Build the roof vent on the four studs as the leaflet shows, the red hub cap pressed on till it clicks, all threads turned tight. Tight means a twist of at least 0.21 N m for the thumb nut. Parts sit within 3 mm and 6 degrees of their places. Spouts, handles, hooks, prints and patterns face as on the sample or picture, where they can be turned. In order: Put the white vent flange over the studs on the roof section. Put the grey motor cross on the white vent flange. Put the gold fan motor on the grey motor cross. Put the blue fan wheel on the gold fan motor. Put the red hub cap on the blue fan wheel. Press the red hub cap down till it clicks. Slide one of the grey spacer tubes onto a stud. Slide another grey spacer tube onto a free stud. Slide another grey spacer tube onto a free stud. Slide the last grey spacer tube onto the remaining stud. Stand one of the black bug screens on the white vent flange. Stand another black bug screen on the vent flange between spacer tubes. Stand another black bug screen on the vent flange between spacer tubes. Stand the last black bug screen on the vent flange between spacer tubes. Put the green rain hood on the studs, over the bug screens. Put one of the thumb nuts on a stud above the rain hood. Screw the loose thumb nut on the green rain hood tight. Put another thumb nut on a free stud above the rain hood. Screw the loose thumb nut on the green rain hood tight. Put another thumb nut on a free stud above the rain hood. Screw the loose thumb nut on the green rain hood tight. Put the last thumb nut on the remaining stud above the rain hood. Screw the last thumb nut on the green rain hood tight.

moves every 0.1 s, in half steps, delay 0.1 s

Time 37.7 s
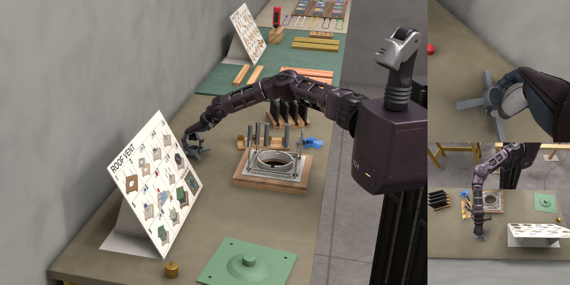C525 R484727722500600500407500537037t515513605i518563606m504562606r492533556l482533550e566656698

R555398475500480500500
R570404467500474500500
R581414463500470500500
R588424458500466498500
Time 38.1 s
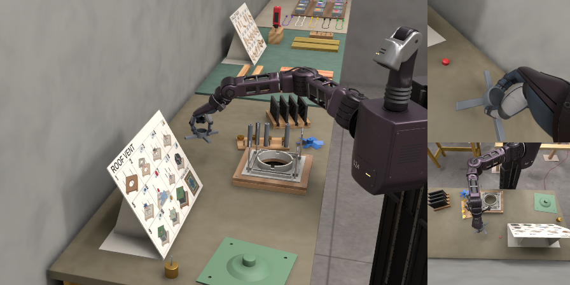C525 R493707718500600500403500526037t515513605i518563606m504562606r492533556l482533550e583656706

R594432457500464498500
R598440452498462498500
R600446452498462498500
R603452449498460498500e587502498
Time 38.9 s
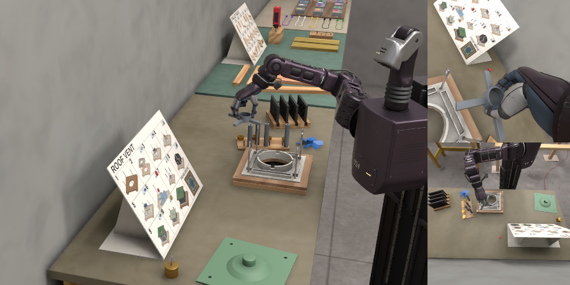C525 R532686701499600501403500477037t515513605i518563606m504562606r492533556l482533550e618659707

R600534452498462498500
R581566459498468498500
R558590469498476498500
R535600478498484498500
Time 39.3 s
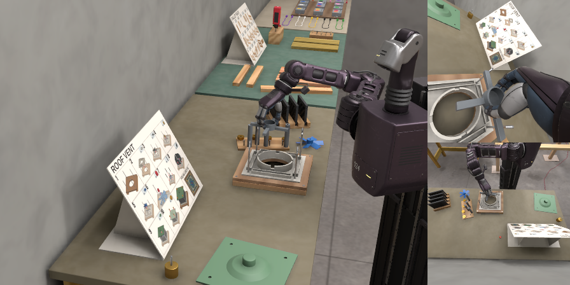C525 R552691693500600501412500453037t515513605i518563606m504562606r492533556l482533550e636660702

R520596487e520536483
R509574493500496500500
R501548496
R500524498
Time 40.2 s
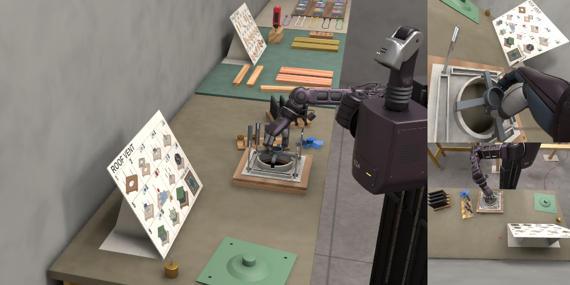C525 R557713690500600500416500446037t515513605i518563606m504562606r492533556l482533550e641667698

R496500499
hold
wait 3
R500504498500500498500
R500508500498500498500
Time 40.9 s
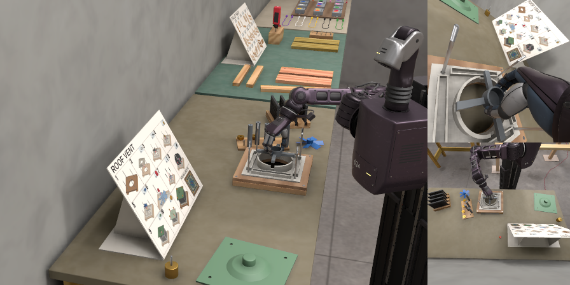C525 R557713690500600500416500446037t515513605i518563606m504562606r492533556l482533550e641667698

R498510502
R498510500498500500500
R500512498
R500512498
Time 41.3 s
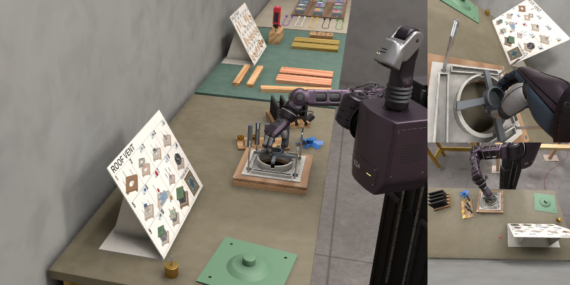C525 R557715691500600499416500446037t515513605i518563606m504562606r492533556l482533550e640668698

R500512498
R498512498
R498512498
R498498498
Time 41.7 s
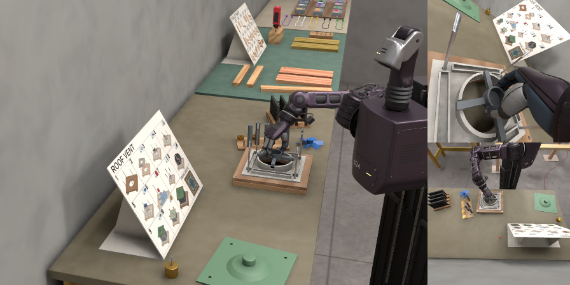C525 R557717691500600498415499447037t515513605i518563606m504562606r492533556l482533550e640668698

hold
hold
hold
hold
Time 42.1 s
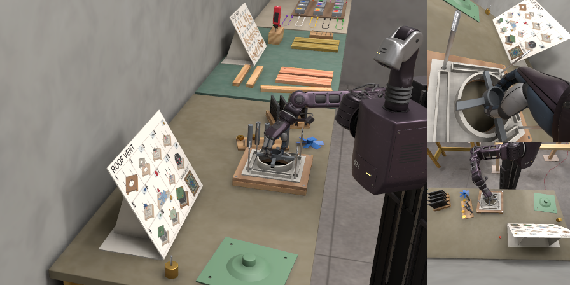C525 R557717691500600498416499446037t515513605i518563606m504562605r492533556l482533550e640668698

hold
R500494498498500500500
R500490498494500501500
R502488498494500501500
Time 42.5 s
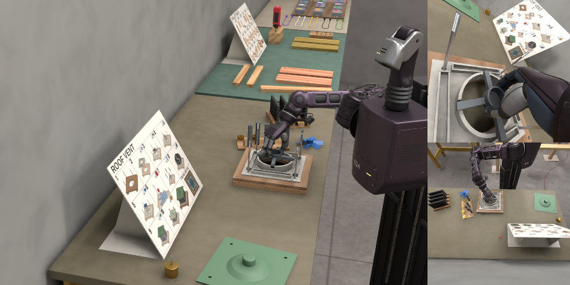C525 R557716691500600498416499446037t515513605i518563606m504562605r492533556l482533550e640668698

R502490498494498501500
hold
R498496498498500500500
hold
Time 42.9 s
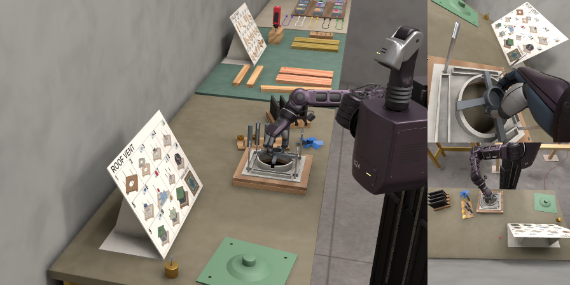C525 R557715691500600494416496446037t515513605i518563606m504562605r492533556l482533550e641669698

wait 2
R499502496
R497508496502500500500
R497510496504502501500
R497512496
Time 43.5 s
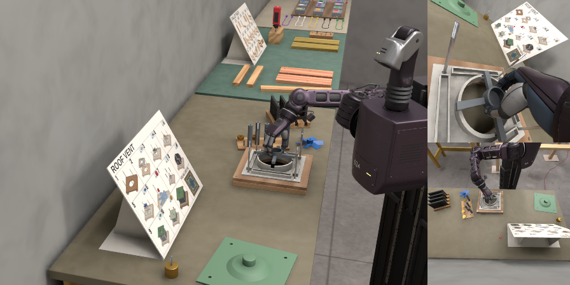C525 R557715691499600494416496446037t515513605i518563606m504562605r492533556l482533550e640669698

R499512496
R499512496e496494503
R500512498e495488505
R498512498e495490505
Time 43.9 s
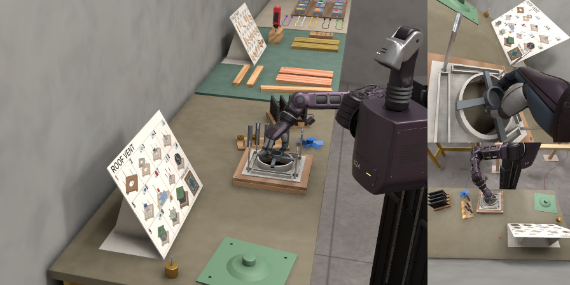C525 R557717690499600495415496447037t516513605i518563606m504562605r492533556l482533550e641669698

R498512498e493492505
R498498498e500502500
hold
hold
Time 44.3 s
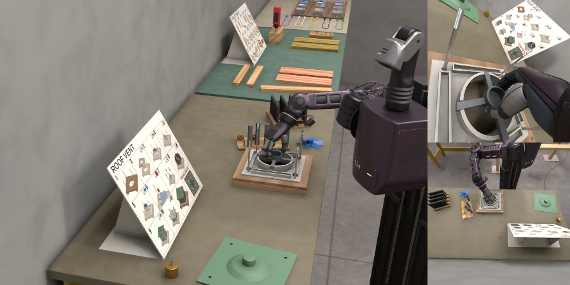C525 R557718690499600496415496447037t516513605i518563606m504562605r492533556l482533550e640667699

R500500498
hold
hold
R500494498
R500488498500500498500
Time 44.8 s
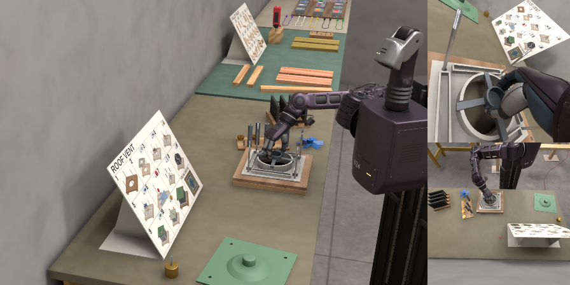C525 R557718690499600496415496447037t516513605i518563606m504562605r492533556l482533550e641668698

R500488498495498497500
R498490500493498495500
R496492501491498495500
R496492501491498495500
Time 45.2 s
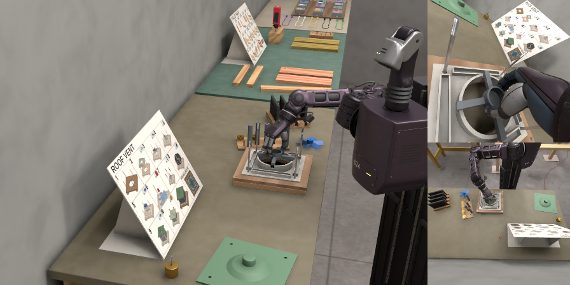C525 R557716691501600492416497446037t516513605i518563606m504562605r492533556l482533550e640667699

R498494500491500495500
R500496500493500495500
hold
R498498498
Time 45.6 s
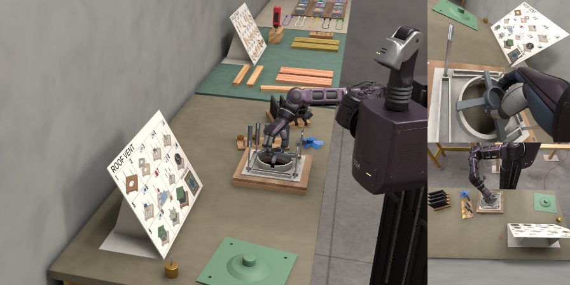C525 R557715691504599487416496446037t516513605i518563606m504562605r492533556l482533550e638666700

hold
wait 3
R499500496502500502500
R499502496505500503500
R499502496507500505500
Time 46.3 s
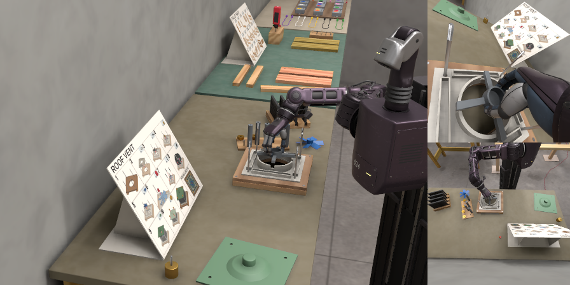C525 R557715691504599487416496446037t516513605i518563606m504562605r492533556l482533550e638666700

R499502496507500505500
R499502496507500505500
R499506496507500503500
R498510498
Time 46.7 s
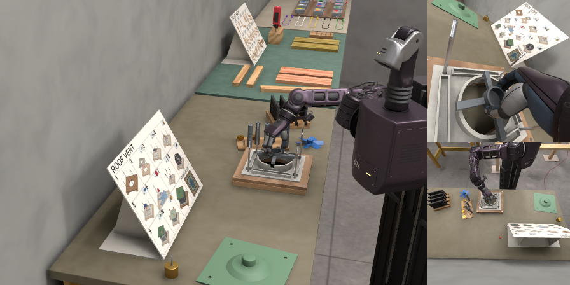C525 R557716691500600492416496446037t516513605i518563606m504562605r492533556l482533550e639667699

R498512498
R498512498
R500512498
R500512498
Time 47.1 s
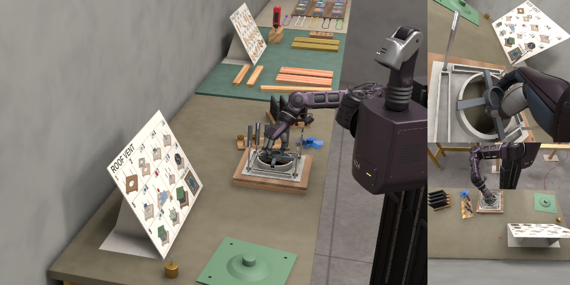C525 R557718691500600493416496446037t515513605i518563606m504562606r492533556l482533550e639667699

R500500498
hold
hold
hold
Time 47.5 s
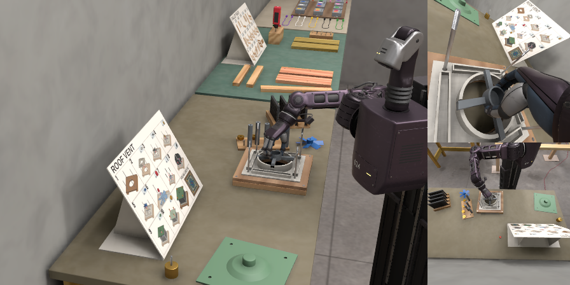C525 R557718691500600493416496446037t515514605i518564606m504563606r492533556l482533550e639667699

hold
hold
R500494498502500502500
R499488496
R499488496505500503500
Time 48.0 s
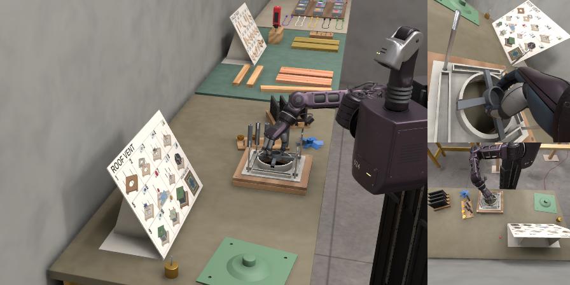C525 R557717691500600494416496446037t515514605i518564606m504563606r492533556l482533550e640667699

R499490496507500505500
R499492496509500507500
R501492496509502507500
R501494496507502505500
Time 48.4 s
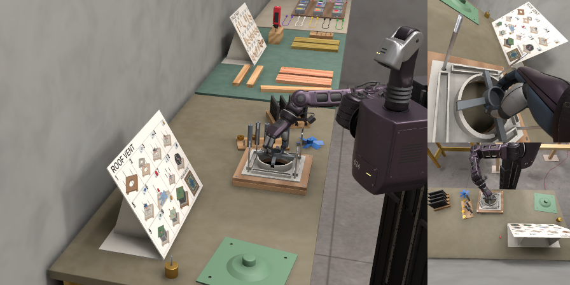C525 R557716691496600498416496445037t515514605i518564606m504563606r492533556l482533550e641666698

R499494496505502505500e508490497
hold
hold
R500500498
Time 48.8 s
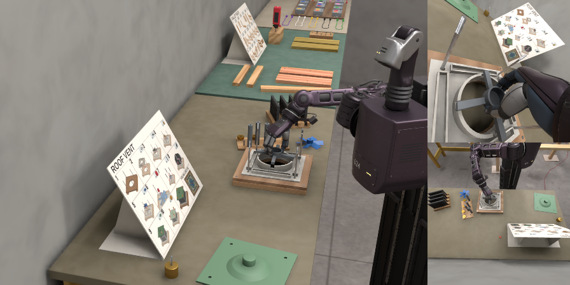C525 R557715691493600501416495446037t515514605i518564606m504563606r492533556l482533550e643665697

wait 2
R498500498500500498500
hold
R498502498497500496500
R500504498495500495500
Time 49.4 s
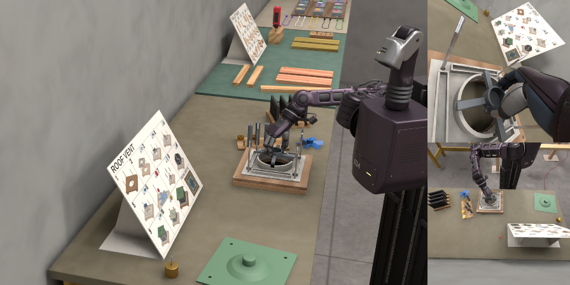C525 R557715691494600501416495446037t515514605i518564606m504563606r492533556l482533550e643664698

R500506498495500495500
R498506498495500497500
R498508498495500497500
R498510498
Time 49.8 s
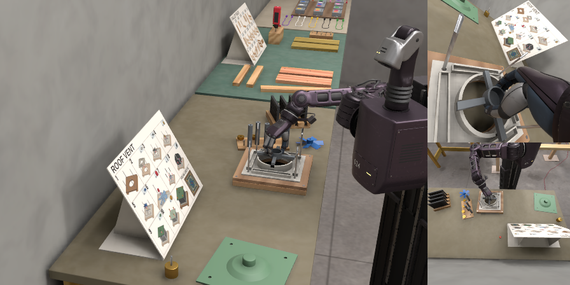C525 R557716691497600498416496446037t515514605i518564606m504563606r492533556l482533550e641664698

R500512498
R500514498
R500498498
hold
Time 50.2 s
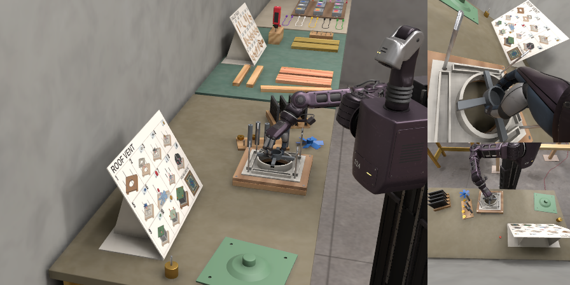C525 R557717691497600496416496447037t515514605i518564606m504563605r492533556l482533550e641665699

R498498498
hold
hold
hold
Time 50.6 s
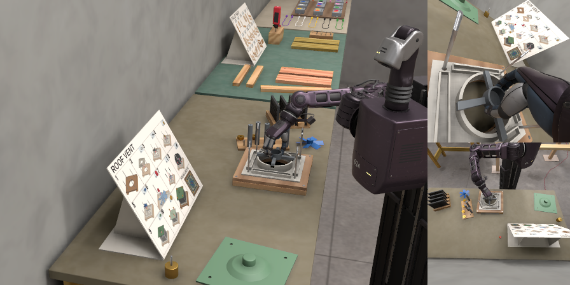C525 R557717691498600496416496446037t515514605i518564606m504563605r492533556l482533550e641665699

R499496496
R499492494
R499488492498502500500
R497488492
hold
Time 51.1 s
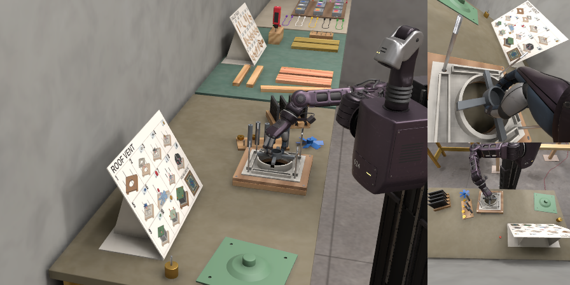C525 R557716691498600496415496447037t515514605i518564606m504563605r492533556l482533550e641664699

R497498496498500500500
hold
hold
hold
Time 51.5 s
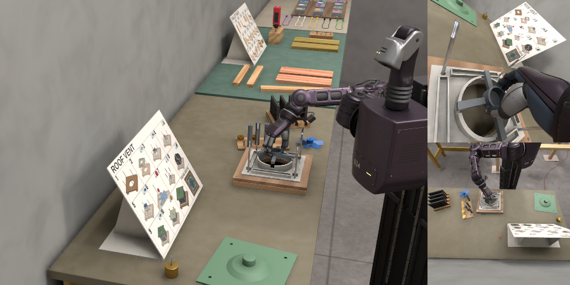C525 R557715690497600495415495447037t515514605i518564606m504563605r492533556l482533550e641664699

R500502498502500500500
R500506498504500501500
R500510498504498501500
R499512496
R498512498
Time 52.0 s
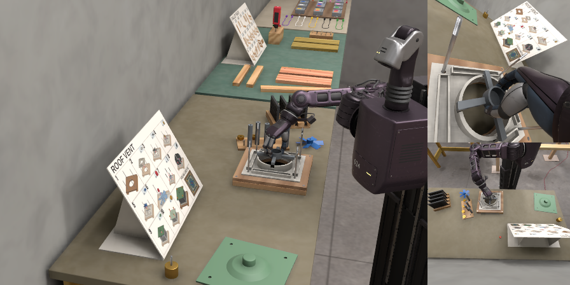C525 R557716690497600496415495447037t515514605i518564606m504563605r492533556l482533550e641664698

R498512498e498496502
R498512498e497488505
R499512496e497488505
R499510496e498494502
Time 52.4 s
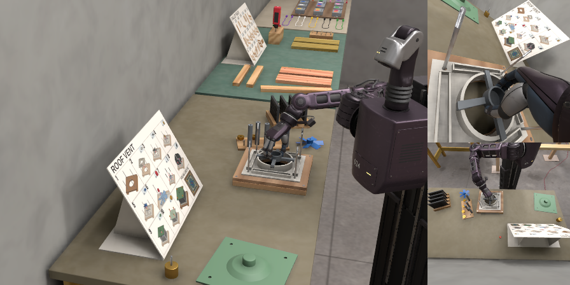C525 R557719690497600497416495446037t515514605i518564606m504563605r492533556l482533550e641664699

R500506498e496494503
Re498500500
hold
R498500498
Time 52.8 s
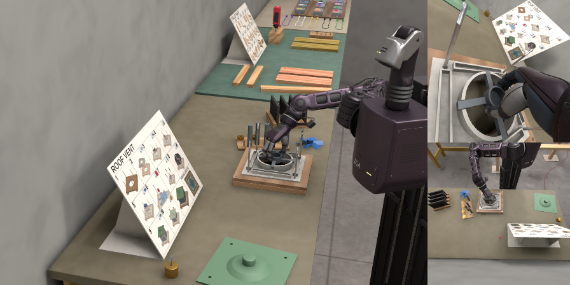C525 R557720690496600497416495446037t515514605i518564606m504563605r492533556l482533550e640662699

hold
hold
hold
hold
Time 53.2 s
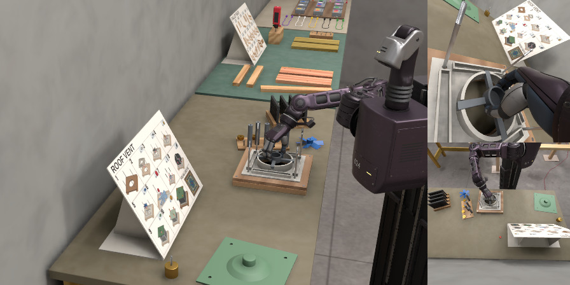C525 R557719690497600497416495446037t515514605i518564606m504563605r492533556l482533550e640662699

hold
R501500496
R501500494
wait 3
Rt498502500i500496500m500499500
Rt501500500i500499500m500499500
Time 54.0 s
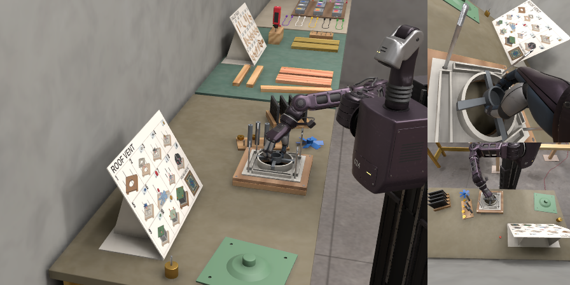C525 R557719690497600497416495447039t515512605i518564606m503563606r492533556l482533550e641662699

Rt500498500i500502500m500502500
Rt500497500i500504500m500504500
Rt499493500i500509500m500509500
Rt498494500i501507500m501508500
Rt498497499i501504499m501504499
Rm501501499
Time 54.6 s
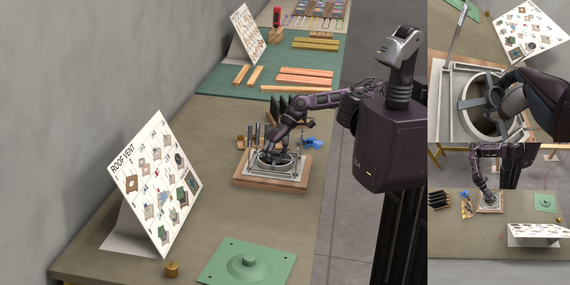C525 R557720690497600497416495446053t515506605i518572606m504571606r492533556l482533550e641662699

Rt499501500m501500500
Ri501500500
R500492498
R500480498
R497456492
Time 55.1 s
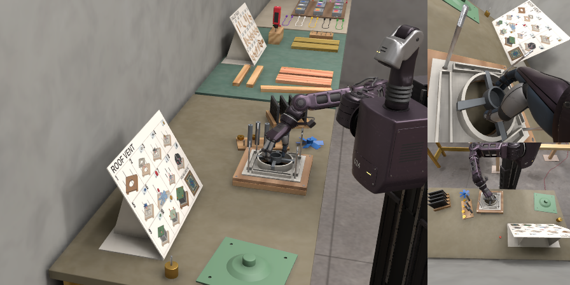C525 R557719690497600497416495446054t513506605i520573605m505572605r492533556l482533550e641662699

R491430483
R480416465
R466416441
R453432420
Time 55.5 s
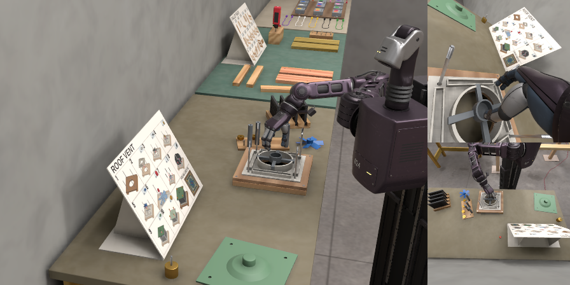C525 R555705686497600497416496447054t513506605i520572605m505572605r492533556l482533550e641657700

R444450406e434472529
R439468396500500500500e414480532
R438480392e396490531
R438490390500502500500e378498525
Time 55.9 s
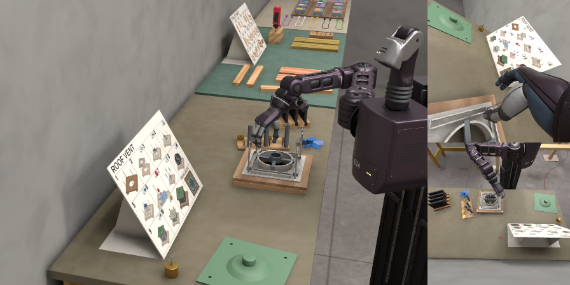C525 R544696668497600498416496446054t513506605i520572605m505572605r492533556l482533550e628650705

R436496391500502500500
R436504391
R438508392
R440510392500500500500
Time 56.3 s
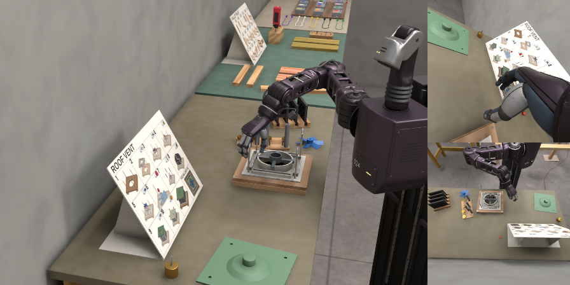C525 R532696647498600498415497447054t513506605i520572605m505572605r492533556l482533550e602650709

R440512392
R439514394500502500500
R440514392
R440512392500500500500
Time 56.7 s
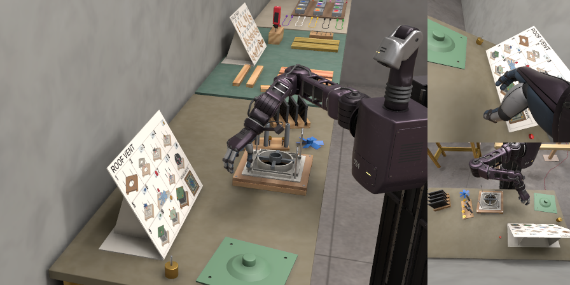C525 R520698626498600498415498447054t513506605i520572605m505572605r492533556l482533550e572653702

R440512392e388510417
R440514392502500500500
R440514392
R441514394
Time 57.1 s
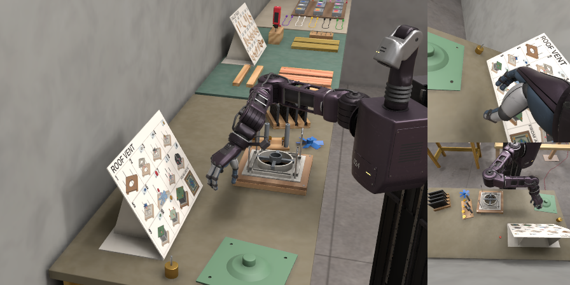C525 R508701605499600499415499447054t513506605i520572605m505572605r492533556l482533550e549655685

R441512394500500500500
R441512394
R441512394e451506394
R441514396e458502389
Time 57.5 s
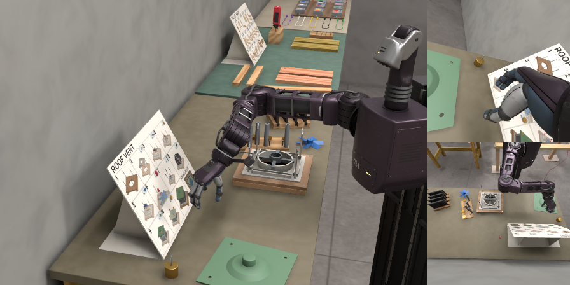C525 R496704584500600500415500447054t513506605i520572605m505572605r492533556l482533550e535658665

R441512396500500500500
R441514396
R441512396
R444520404500502502500
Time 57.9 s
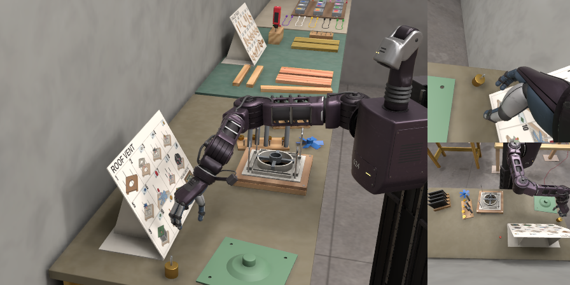C525 R484707563501600500415501447054t513506605i520572605m505572605r492533556l482533550e528659642

R450532415
R461540435500500502500
R481538467
R492526489
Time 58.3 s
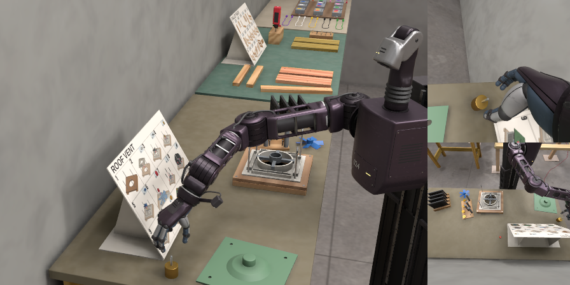C525 R475713548501600501415501448054t513506605i520572605m505572605r492533556l482533550e528663620

R498514502
hold
hold
hold
